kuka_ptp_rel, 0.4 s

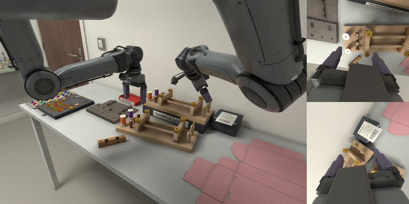R joints 35 23 -60 90 -14 -76 122, 593 -109 216, 62 -17 -77, -64 -68 -37, 94. L joints 2 1 -13 101 5 -103 8, 433 167 166, 0 0 -100, 0 -100 0, 94. Torso joints 620. Base. Camera -136 -358 503, 73 53 -42, 59 -81 1

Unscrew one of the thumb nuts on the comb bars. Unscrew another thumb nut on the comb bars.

R: PTP_REL {A1 -10.29, A2 -13.59, A3 17.50, A4 -2.99, A5 22.47, A6 -13.20, A7 21.40}
